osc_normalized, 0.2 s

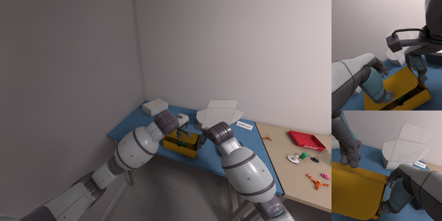R 689 -63 976, 4 27 -96, 96 -27 -3, 56, tips 22 19 154, 30 96 154, 6 96 154. L 669 58 1064, 27 -6 -96, -94 20 -27, 57, tips 21 -19 153, 30 -96 154, 6 -96 155. Base. Head 15 33. Camera 142 21 1547, 81 22 -54, 26 -97 0

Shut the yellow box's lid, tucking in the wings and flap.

[0.000, 0.000, 0.000, 0.000, 0.000, 0.000, -0.05, 0.000, 0.000, 0.000, 0.000, 0.000, 0.000, 0.000, 0.000, 0.000, -0.010, 0.000, -0.041, -0.053, -0.205, 0.001, 0.05, 0.000, 0.000, 0.000, 0.000, 0.000, 0.000, 0.000, 0.000, 0.000, 0.000, 0.000, 0.000, 0.000, 0.000]
